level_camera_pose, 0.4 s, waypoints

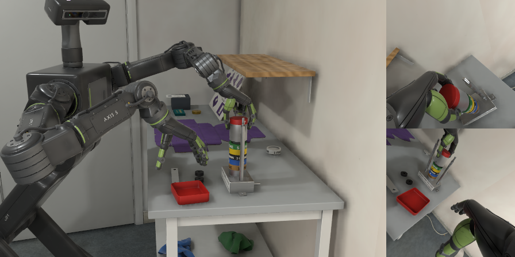R -35 384 1049, 1 100 1, 92 -1 39, 96, tips 15 -12 123, 21 106 124, 4 106 125, -13 107 122, -28 104 102. L 150 351 1312, 1 100 0, -99 1 -11, 50, tips 15 -11 125, 24 -77 125, 7 -77 125, -10 -40 61, -21 -41 55. Base. Camera 558, 0 27 96, 100 0 0
R491596512501600501592499539096t500500500i500500500m500500500r500500500l500500500 L537588578501600500401501489050t500500500i500500500m500500500r500500500l500500500 B500500500

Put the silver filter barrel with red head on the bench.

L537586578501600500401501489036t501477497i499511498m500512497r500499497l500500499
